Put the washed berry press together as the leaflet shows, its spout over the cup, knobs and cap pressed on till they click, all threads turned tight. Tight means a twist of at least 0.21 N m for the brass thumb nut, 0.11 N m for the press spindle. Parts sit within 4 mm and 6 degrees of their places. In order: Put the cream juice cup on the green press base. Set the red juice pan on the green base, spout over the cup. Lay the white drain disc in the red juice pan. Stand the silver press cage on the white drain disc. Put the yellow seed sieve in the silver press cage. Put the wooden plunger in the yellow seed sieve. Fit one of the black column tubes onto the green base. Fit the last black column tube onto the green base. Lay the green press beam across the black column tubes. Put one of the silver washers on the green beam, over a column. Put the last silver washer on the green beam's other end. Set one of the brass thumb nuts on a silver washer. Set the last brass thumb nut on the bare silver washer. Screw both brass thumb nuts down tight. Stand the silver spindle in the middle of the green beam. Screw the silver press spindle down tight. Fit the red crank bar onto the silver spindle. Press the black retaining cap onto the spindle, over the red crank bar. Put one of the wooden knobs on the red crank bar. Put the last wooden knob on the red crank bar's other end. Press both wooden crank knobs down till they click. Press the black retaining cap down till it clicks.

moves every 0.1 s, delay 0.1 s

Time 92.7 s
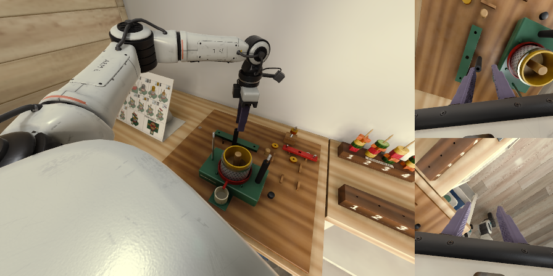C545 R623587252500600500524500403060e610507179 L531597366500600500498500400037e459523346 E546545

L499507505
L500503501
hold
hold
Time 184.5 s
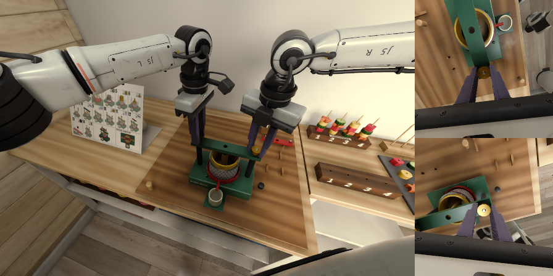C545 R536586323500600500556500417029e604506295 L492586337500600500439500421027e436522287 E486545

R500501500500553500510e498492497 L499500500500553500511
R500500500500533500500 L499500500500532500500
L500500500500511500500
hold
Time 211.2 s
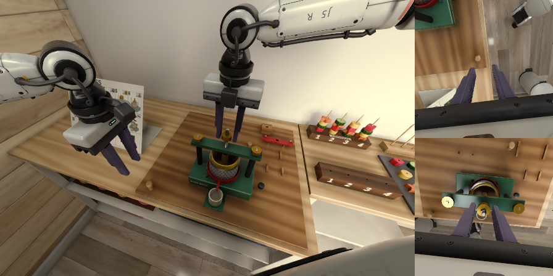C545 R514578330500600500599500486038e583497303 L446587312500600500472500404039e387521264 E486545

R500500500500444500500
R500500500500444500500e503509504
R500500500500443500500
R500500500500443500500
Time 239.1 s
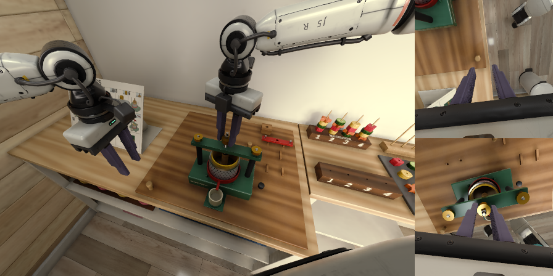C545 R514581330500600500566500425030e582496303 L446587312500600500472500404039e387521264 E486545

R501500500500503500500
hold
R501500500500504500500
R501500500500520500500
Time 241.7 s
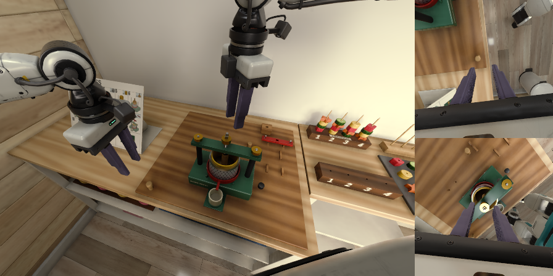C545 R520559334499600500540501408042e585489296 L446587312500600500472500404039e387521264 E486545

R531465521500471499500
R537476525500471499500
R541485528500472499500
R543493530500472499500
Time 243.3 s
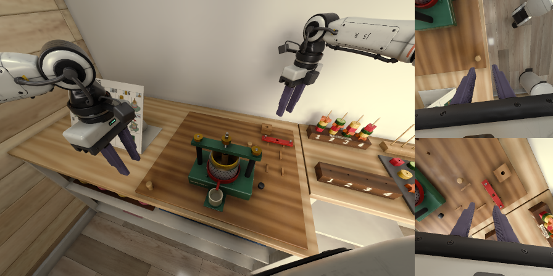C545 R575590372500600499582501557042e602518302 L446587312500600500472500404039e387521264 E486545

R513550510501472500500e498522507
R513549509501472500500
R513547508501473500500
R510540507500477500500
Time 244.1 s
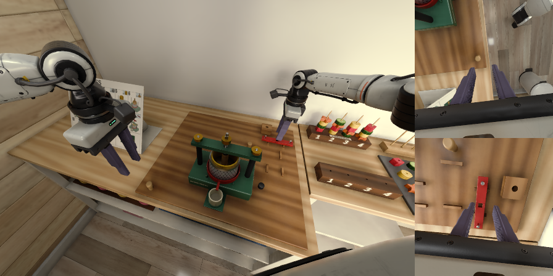C545 R584622377500600500532500595042e597534306 L446587312500600500472500404039e387521264 E486545

hold
hold
R500500500
hold
R498502496
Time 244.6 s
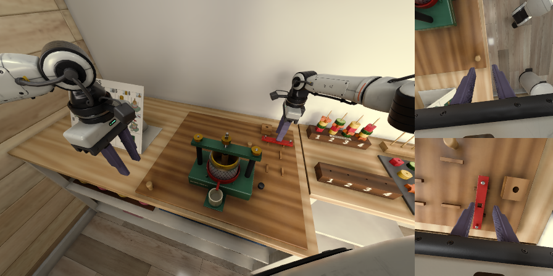C545 R584623378500600500531500595042e597534307 L446587312500600500472500404039e387521264 E486545

R497505493
R498509494
R499513496
R499513498
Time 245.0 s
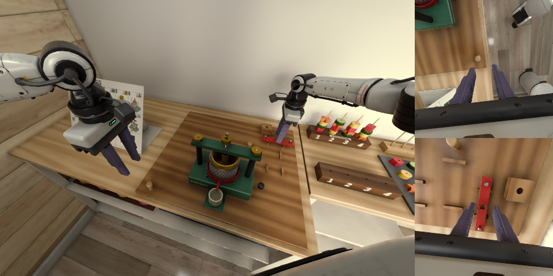C545 R583626375500600500531500595042e599535306 L446587312500600500472500404039e387521264 E486545

R499509500
R500505500
hold
hold
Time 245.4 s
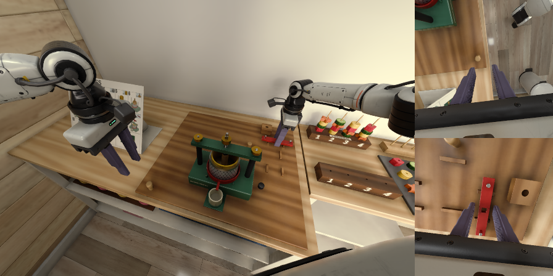C545 R583629375500600500531500595042e598537306 L446587312500600500472500404039e387521264 E486545

R500499500501500500470
hold
R500500500
hold
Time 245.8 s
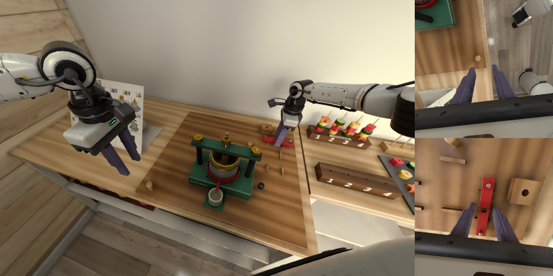C545 R583629375500600501531500595042e599536306 L446587312500600500472500404039e387521264 E486545

hold
hold
hold
hold
R499494500
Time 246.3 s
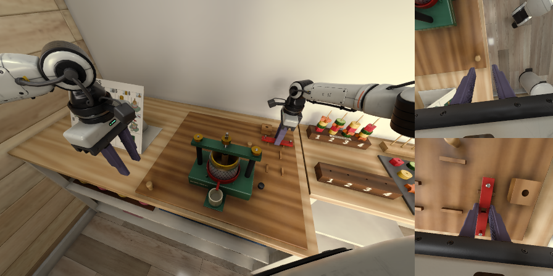C545 R583629375500600501531500595024e599537306 L446587312500600500472500404039e387521264 E486545

R496487498500499500500
R485480493500498500500
R474476487
R466476483499498500500
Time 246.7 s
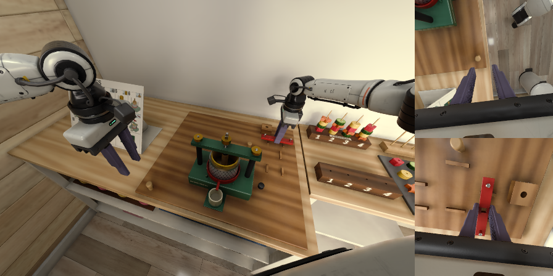C545 R578623373500600501529499596023e601532304 L446587312500600500472500404039e387521264 E486545

R460479480499497500500e499482499
R458480479500497500500
R458480479500498500500
R460480480499498500500
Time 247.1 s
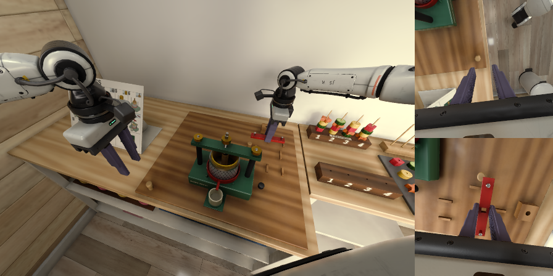C545 R561613364500600501526499597023e601524304 L446587312500600500472500404039e387521264 E486545

R462481482499498500500
R468483485499498501500
R476486488
R484489492500499501500
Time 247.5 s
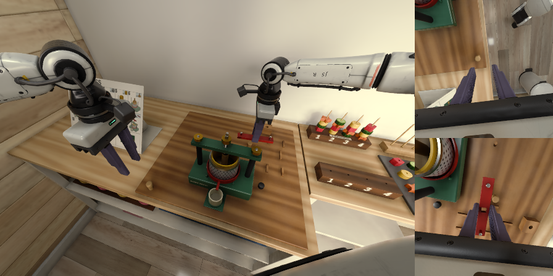C545 R545605357500600500523500597024e597521305 L446587312500600500472500404039e387521264 E486545

R490494495500499500500
R496498498
hold
R500500500
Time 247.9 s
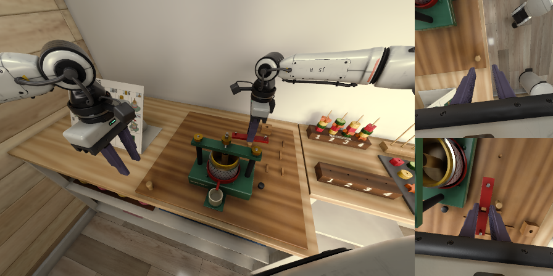C545 R541603355500600500522500598023e596520306 L446587312500600500472500404039e387521264 E486545

hold
B500500499
B500500489
B500500472
R502500500 B500500456
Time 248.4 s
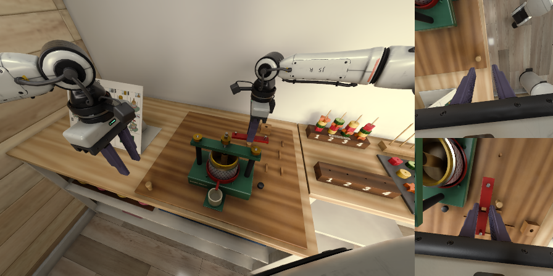C545 R541602355500600500522500598023e598520304 L446587312501600500472500404039e388521266 E486545

L502500501 B500500447
B500500448
B500500459
B500500476
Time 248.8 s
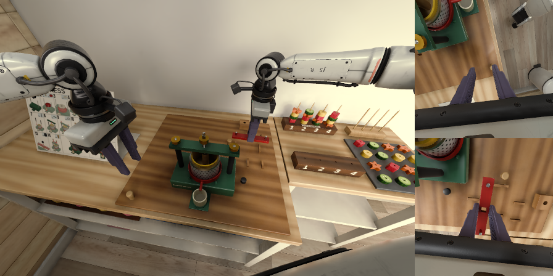C545 R542603355500600500522500597023e597520304 L446587312500600499472500404039e388521266 E486545

L499500499
R498500500 L498500499
hold
R500500500
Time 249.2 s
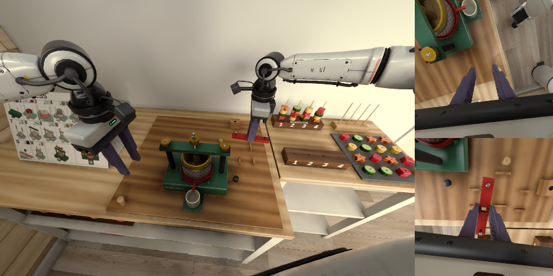C545 R541603355500600500522500598023e596520306 L445587312500600500472500404039e387521264 E486545

hold
hold
hold
R497494498
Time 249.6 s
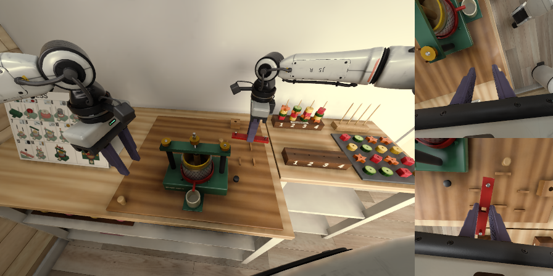C545 R541603355500600500522500598023e596520306 L445587312500600500472500404039e387521264 E486545

R492487496
R482479491
R472472487500499500500
R466468484500498500500
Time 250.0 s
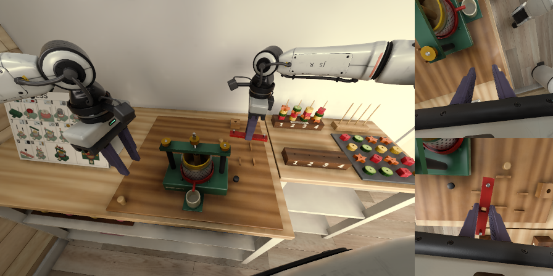C545 R535596352500600500522500598023e593516306 L445587312500600500472500404039e387521264 E486545

R464466482500497500500
R464466482499497500500
R464466482499497500500e475481503
R463467482500497500500e474479501
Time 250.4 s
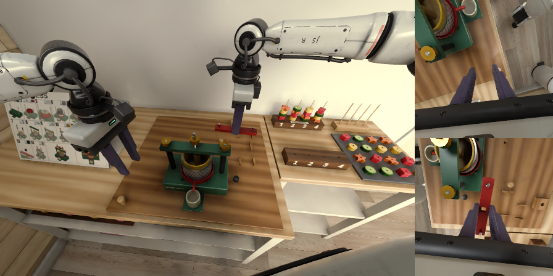C545 R519580344500600500518500598023e583508308 L445587312500600500472500404039e387521264 E486545

R461470481500497500500
R459477480500497500500
R459485480500497500500
R463494482500497501500
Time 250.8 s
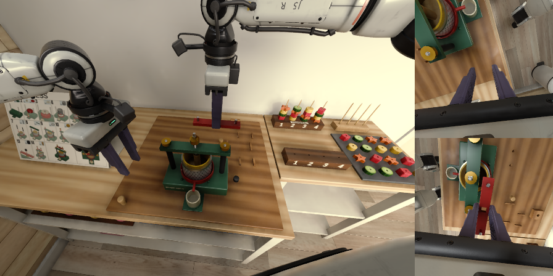C545 R502569335501600500513500599023e569501309 L445587312500600500472500404039e387521264 E486545

R471502486500498501500
R482506491
R490506495
R496504498
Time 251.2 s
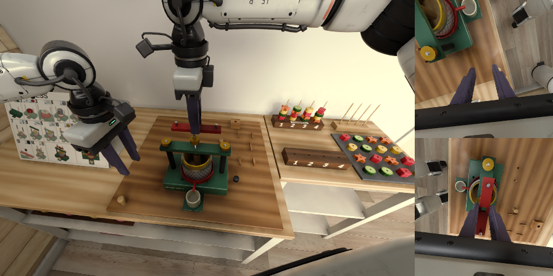C545 R491569330500600500511500599023e562502309 L445587312500600500472500404039e387521264 E486545

hold
hold
hold
hold
R500502501
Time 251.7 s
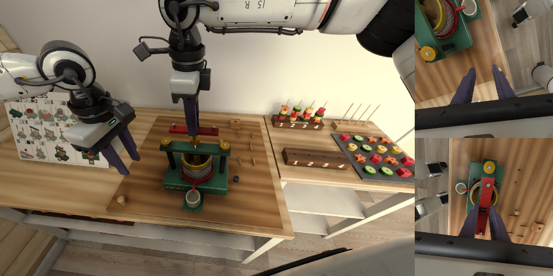C545 R490570330500600500511500599023e562502309 L445587312500600500472500404039e387521264 E486545

R501504501
R501505501
R500504501
R500504500
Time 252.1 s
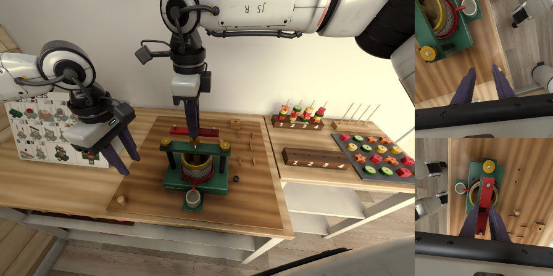C545 R490572330500600500511500599023e562503310 L445587312500600500472500404039e387521264 E486545

R500505500
R500505500
R500505500
R500505500
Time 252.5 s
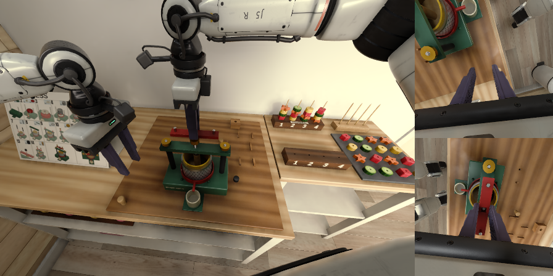C545 R490574330500600500511500599023e563504310 L445587312500600500472500404039e387521264 E486545

R500505500e499498499
R501506500
R501505500
R501505500
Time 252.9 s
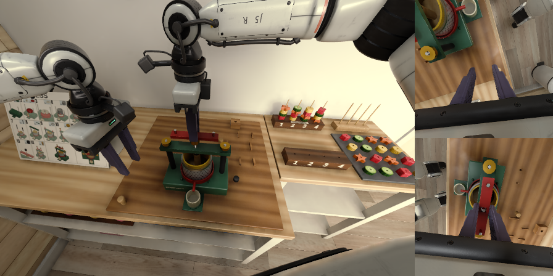C545 R490576330500600500511500599023e563503310 L445587312500600500472500404039e387521264 E486545

R501505500
hold
R500500500500500500500
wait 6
R501501500
R501503500
hold
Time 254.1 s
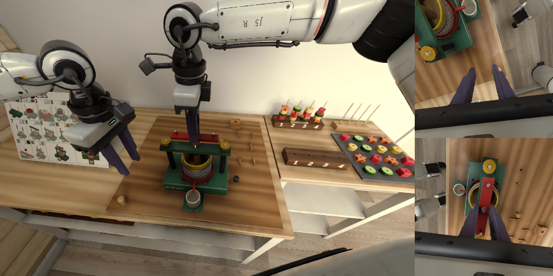C545 R490577330499600500511500599023e563504310 L445587312500600500472500404039e387521264 E486545

hold
R500500500
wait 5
R502501500
R503502500
R503502500500500499500
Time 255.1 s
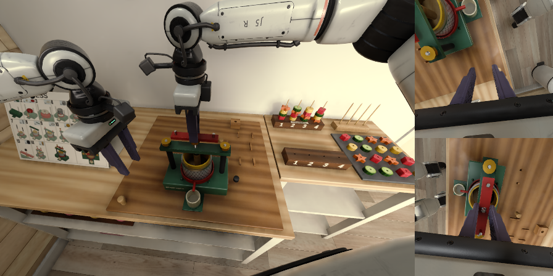C545 R490577330499600500511500599023e563504310 L446587312500600500472500404039e387521264 E486545

hold
R501502500
R500502500
R499502500
hold
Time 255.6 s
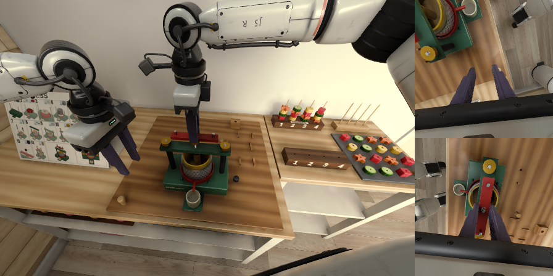C545 R490577330500600500511500599023e562504310 L445586312500600500472500404039e387521264 E486545

hold
R501502500
hold
hold
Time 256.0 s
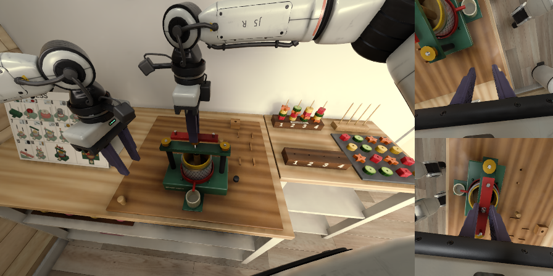C545 R490577330500600500511500599023e563504310 L445587312500600500472500404039e387521264 E486545

hold
R501502501
R501502502
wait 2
R501502501
R501502499
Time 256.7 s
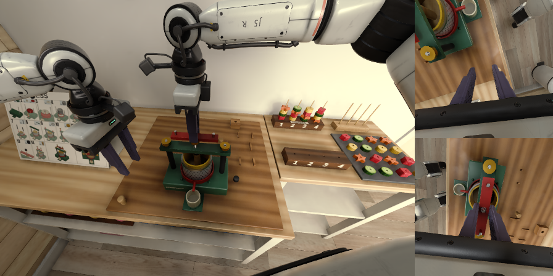C545 R490577330500600500510500599023e562504311 L445586312500600500472500404039e387521264 E486545

R501502498
hold
hold
R501502500
hold
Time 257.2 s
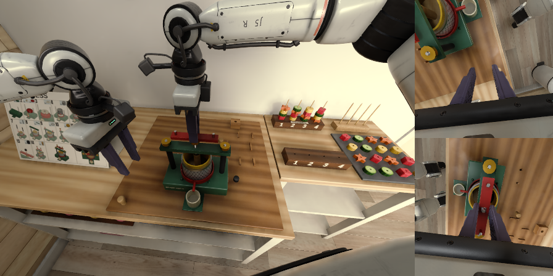C545 R490577330500600501511499599023e563504310 L445587312500600500472500404039e387521264 E486545

hold
R501502500500493499500
R501502500500487499500
R501502500500489500500
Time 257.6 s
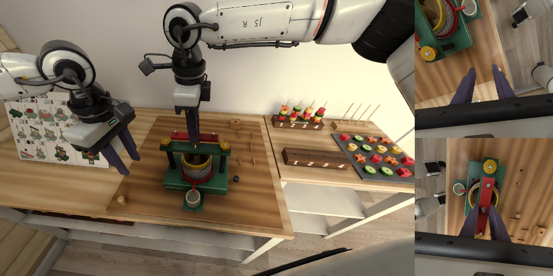C545 R490577330500600500504500600023e563505311 L445587312500600500472500404039e387521264 E486545

hold
R501502500500508499500
R501502500500519499500
R501502501500520500500
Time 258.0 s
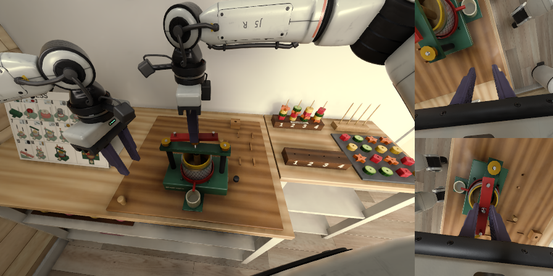C545 R490577330500600500503500600023e563505311 L445586312500600500472500404039e387521264 E486545

R501502501500514500500
R501502501500501499500
R501502500500489499500
R501502500500489500500
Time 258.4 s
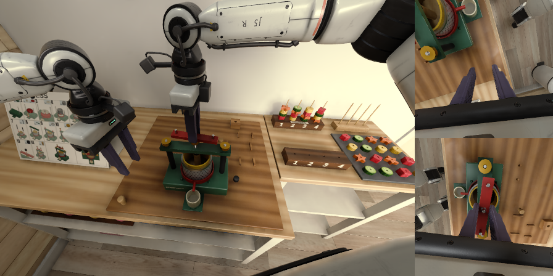C545 R490577330500600500517500598023e562504311 L445586312500600500472500404039e387521264 E486545

hold
hold
R502502501
R503502502
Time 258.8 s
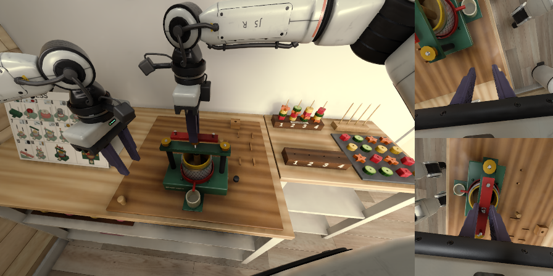C545 R490577330500600500510500599023e563505311 L445587312500600500472500404039e387521264 E486545

R503502502
hold
R501502501
R500502499
R499502498
R498502498
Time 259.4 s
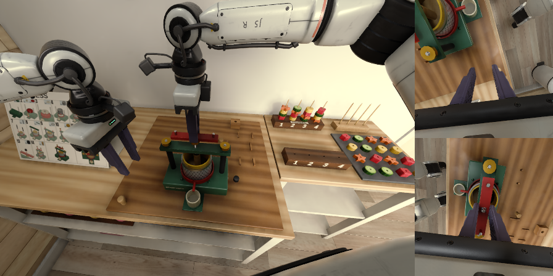C545 R490577330500600500511500599023e563505311 L445587312500600500472500404039e387521264 E486545

R500502499
R501502501
hold
hold
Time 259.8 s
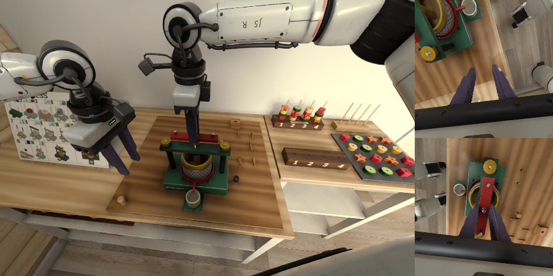C545 R490577330500600500510500599023e563505311 L445586312500600500472500404039e387521264 E486545

R500502502
R499502503
hold
hold
R501502501
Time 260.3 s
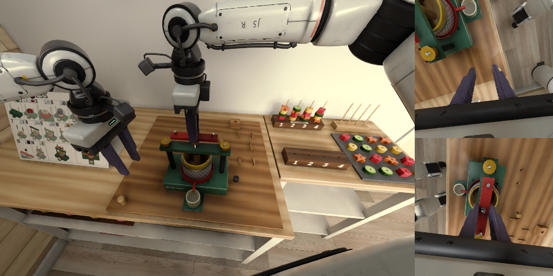C545 R490577330500600500510500599023e562505311 L445586312500600500472500404039e387521264 E486545

R502502499
R503502498
R503502498
R502502499
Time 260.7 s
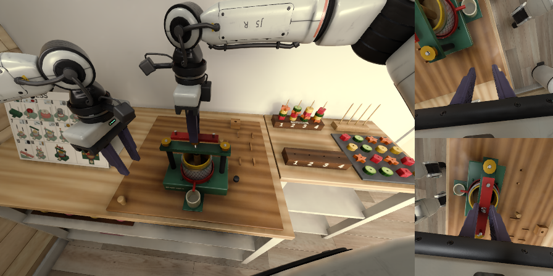C545 R490577330499600500510500599023e563505311 L445587312500600500472500404039e387521264 E486545

R501502500
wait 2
R502502500500493499500
R503502500500487499500
R503502500500489499500e501500500
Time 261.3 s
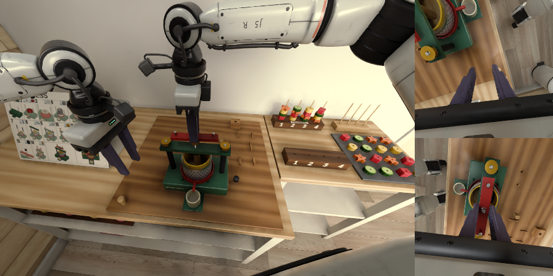C545 R490577330499600500501500600023e563505311 L446587312500600500472500404039e387521264 E486545

hold
R502502500500508499500
R501502500500519499500
R499502501500520500500
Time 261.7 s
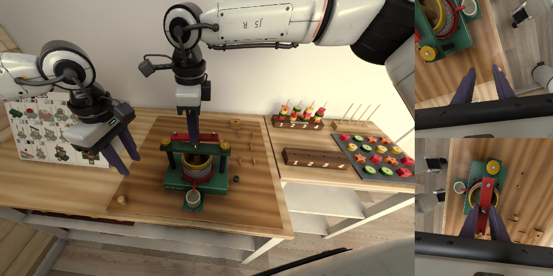C545 R490577330500600500506500600023e563505311 L445587312500600500472500404039e387521264 E486545

R499502501500515500500
R500502500500501499500
R501502500500488500500
R502502500500489500500
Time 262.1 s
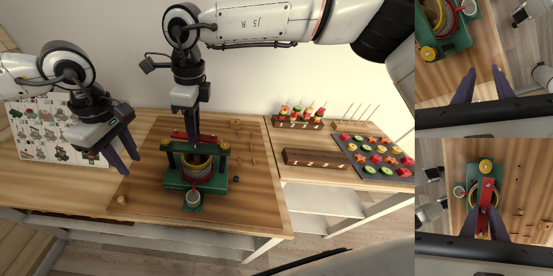C545 R490577330500600500514500599023e563505311 L445587312500600500472500404039e387521264 E486545

hold
hold
hold
R502502500500507499500
R503502500500513499500
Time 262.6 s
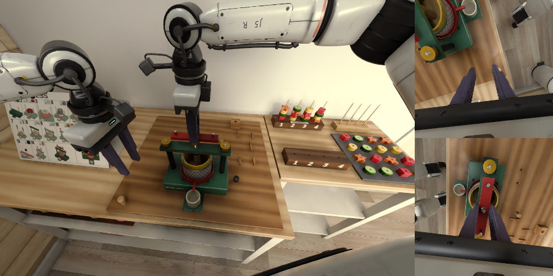C545 R490577330500600500512500599023e563505311 L445587312500600500472500404039e387521264 E486545

R503502500500511500500
hold
R502502500500492499500e499498499
R501502500500481499500
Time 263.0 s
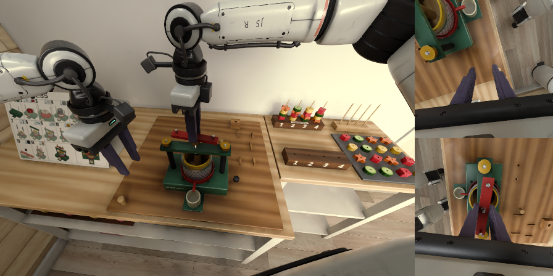C545 R490577330499600500522500598024e563504310 L446587312500600500472500404039e387521264 E486545

R499502500500480499500
R499502500500486499500
R500502500500500499500
R502502500500512500500
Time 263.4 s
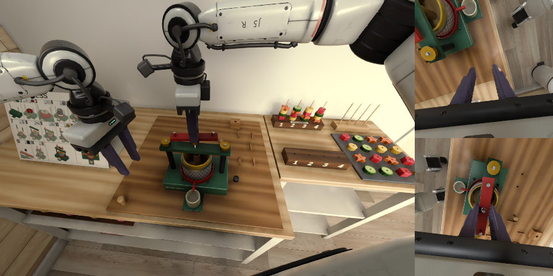C545 R490577330500600500499500600023e562505311 L445586312500600500472500404039e387521264 E486545

R502502500500510500500
hold
hold
R501502501500487499500
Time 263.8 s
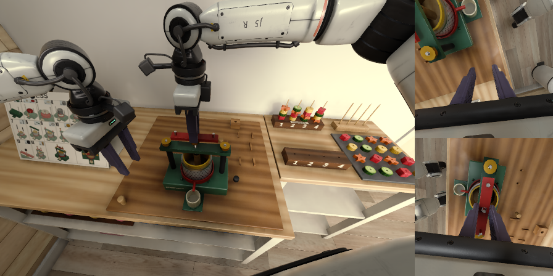C545 R490577330499600500510500600023e563504311 L445586312500600500472500404039e387521264 E486545

R501502501500474499500
R501502500500478499500
hold
R501502500500516499500
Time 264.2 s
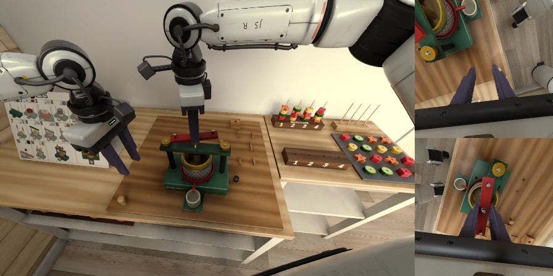C545 R490577330499600500484500599023e563506311 L445586312500600500472500404039e387521264 E486545

R501502500500539499500e498492497
R501502501500541500500
R502502500500529500500
R501502500500501499500
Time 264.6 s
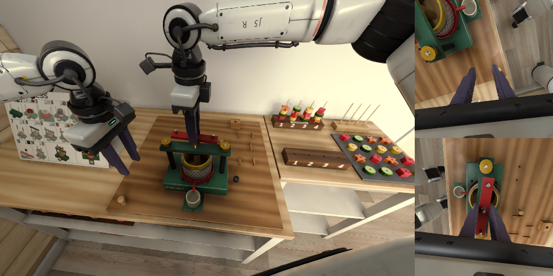C545 R490577330499600500529500596024e563503310 L445587312500600500472500404039e387521264 E486545

R501502500500480499500
R500502500500482500500
hold
hold
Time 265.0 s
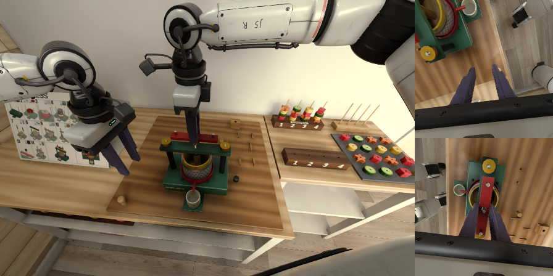C545 R490577330500600500511500599024e563505311 L445587312500600500472500404039e387521264 E486545

hold
R502502501
R504502500
R504502500
hold
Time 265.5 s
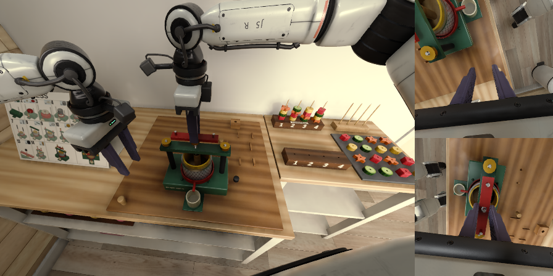C545 R490577330499600500511500599024e564505311 L446587312500600500472500404039e387521264 E486545

R501502500
R499502501
R497502501500499499500
R496502501
